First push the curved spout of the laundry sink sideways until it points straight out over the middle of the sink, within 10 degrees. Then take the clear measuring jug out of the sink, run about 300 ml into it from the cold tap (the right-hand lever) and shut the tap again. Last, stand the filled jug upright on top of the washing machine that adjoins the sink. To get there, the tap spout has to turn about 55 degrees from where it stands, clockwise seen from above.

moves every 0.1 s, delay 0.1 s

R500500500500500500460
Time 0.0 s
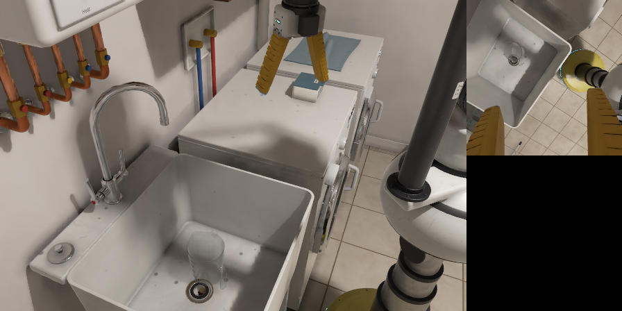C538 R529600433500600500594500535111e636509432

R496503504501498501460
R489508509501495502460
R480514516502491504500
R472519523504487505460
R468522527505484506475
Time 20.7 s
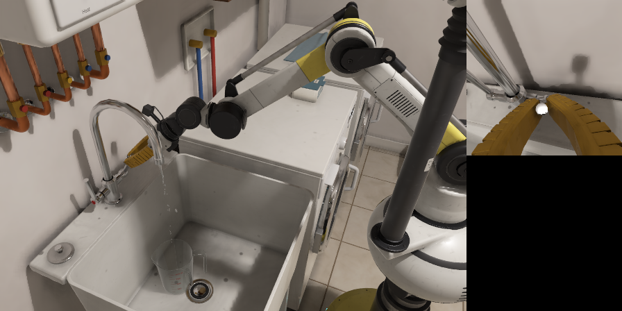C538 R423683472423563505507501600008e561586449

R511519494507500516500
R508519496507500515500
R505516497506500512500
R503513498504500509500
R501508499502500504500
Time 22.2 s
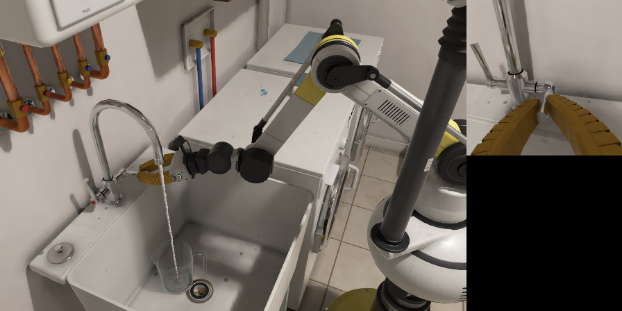C538 R429693470407533513510488599007e554595448

hold
hold
hold
hold
hold
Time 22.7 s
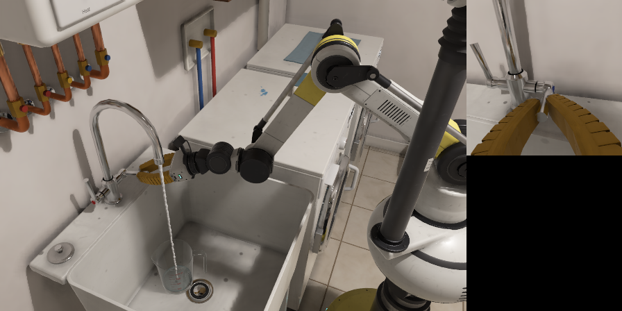C538 R429693470407533513510488599007e554595448

hold
hold
hold
hold
hold
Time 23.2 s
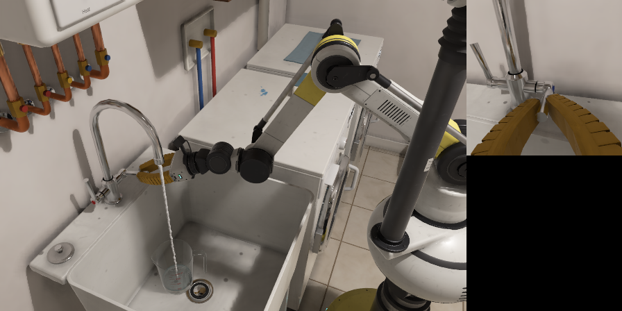C538 R429693470407533513510488599007e554595448

hold
hold
hold
hold
hold
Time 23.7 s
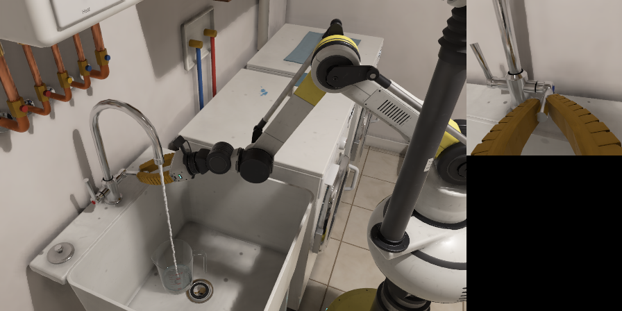C538 R429693470407533513510488599007e554595448

hold
hold
hold
hold
hold
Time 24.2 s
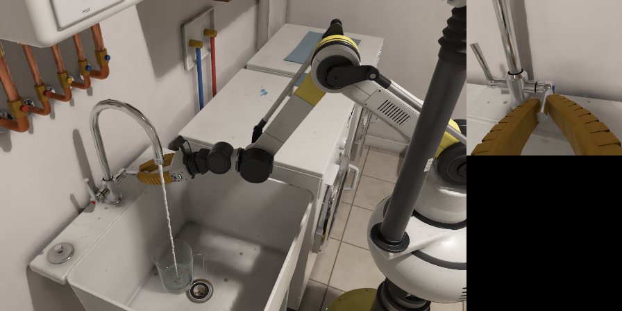C538 R429693470407533513510488599007e554595448

hold
hold
hold
hold
hold
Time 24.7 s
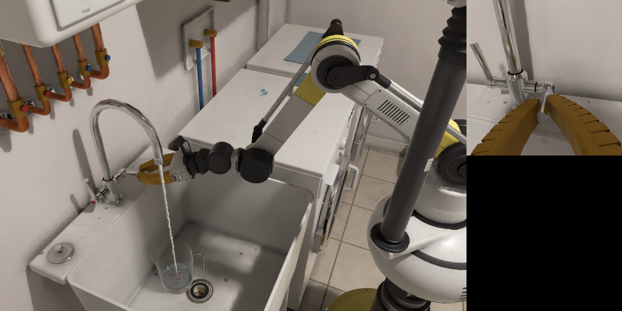C538 R429693470407533513510488599007e554595448

R498498500498499496500
R497494501496499492500
R494488502495500489500
R492484503494500486500
R488483505493500484500
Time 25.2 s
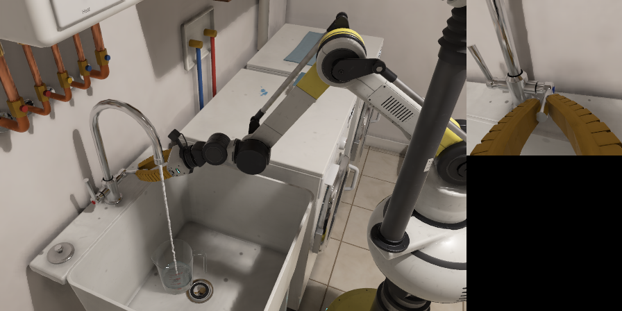C538 R427689470412546511508493599007e559588448

R485483506492500483500
R483486507492500483500
R482489508492499483500
R480491508492499484500
R480494508493500486500
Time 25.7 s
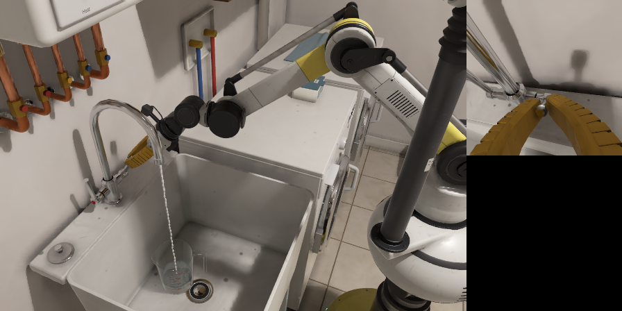C538 R421682473429571503508504600008e560587449

R483497507495500488500
R487499505496500491500
R492500503497500496500
R495500501499500499500
R496500501
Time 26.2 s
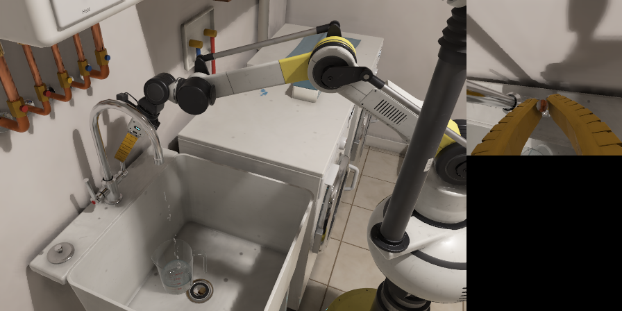C538 R415681476445584495509512599008e553597452

hold
hold
R496500501500500501529
hold
hold
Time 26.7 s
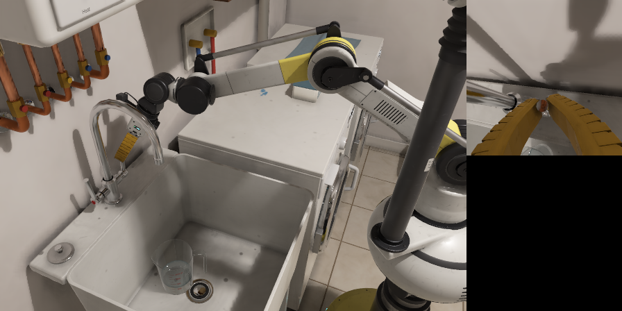C538 R415681476446584495509512599008e553598453

hold
hold
hold
R506498500
R516493500
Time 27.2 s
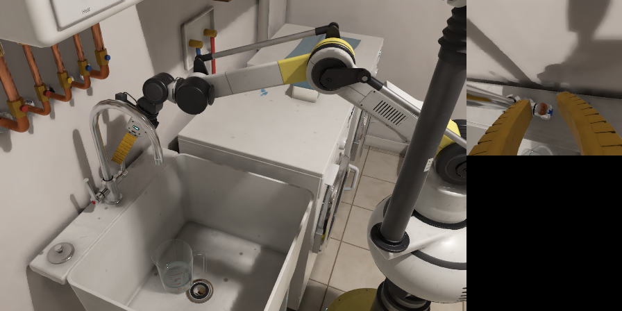C538 R414681476445583495509512599037e553598453

R530489498
R542490495
R546502491499501498500
R544519486496502495500
R538533482495502493500
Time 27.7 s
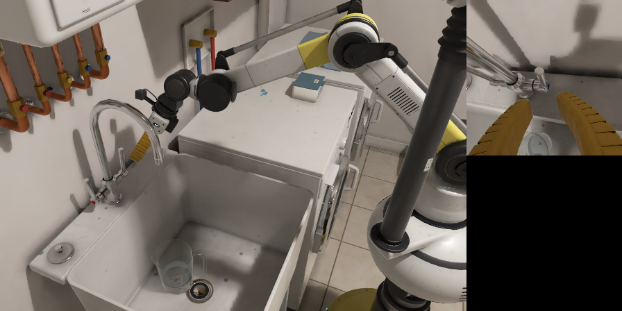C538 R431678474445583495510512599037e564583451

R534540481494502492500
R531543481494502492500
R527545483494502492500
R523549483494502491513
R519551484493502489500
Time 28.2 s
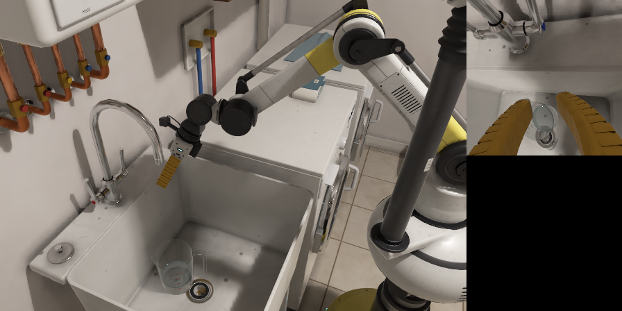C538 R448698465454588489516520597037e564582450

R514552486492503488500
R510553488491503488500
R507553489491503488500
R504552490491503488500
R503546492492503490500
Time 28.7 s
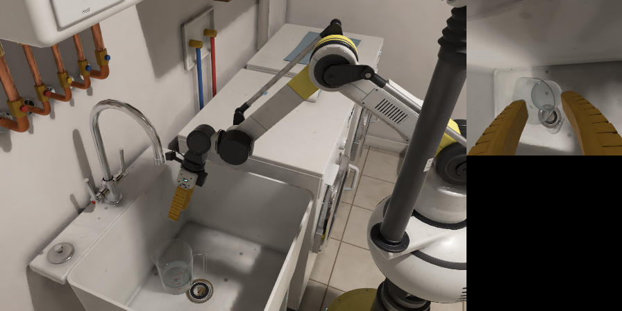C538 R455725458470593478525530592050e553598452

R502535494494502492500
R501521497496501495500
hold
hold
hold
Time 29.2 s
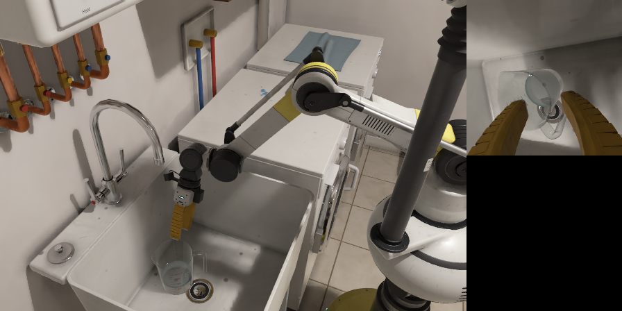C538 R456741455480593470532536588050e546614454

R500500500
R500502500
R500508499
R500517498
R500523497
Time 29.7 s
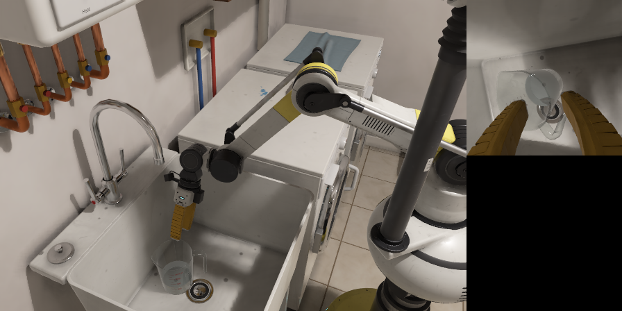C538 R456743455480593470532536588050e545616454

R500527497
R500528497
R500527497
R500523497
R500518498
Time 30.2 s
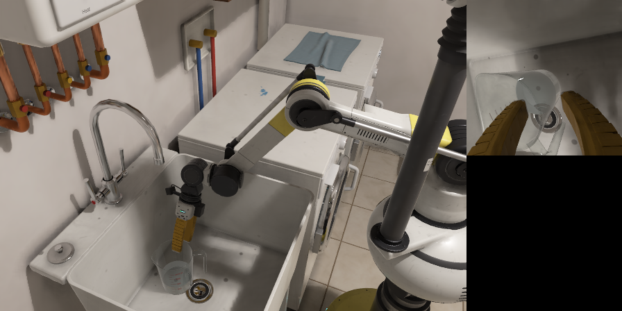C538 R456756453480593470532536588050e543626454

R500510499
R501504499
hold
R500500500500500500460
R500499500500500500460
